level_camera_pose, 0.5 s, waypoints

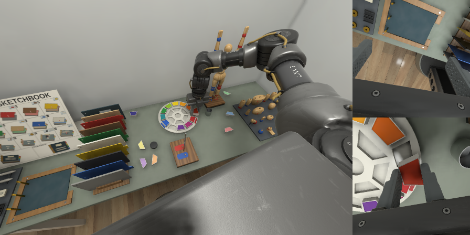R 112 581 487, 0 100 -1, 98 0 20, 29. L -569 329 109, 0 100 0, 91 0 42, 110. Base. Head -25 53. Camera 639, 0 80 60, 100 0 0
R528645372500600499598500520029 L358582277500600500591500542110 B500500500 E500500

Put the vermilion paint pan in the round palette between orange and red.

R525648374500600500599500517025
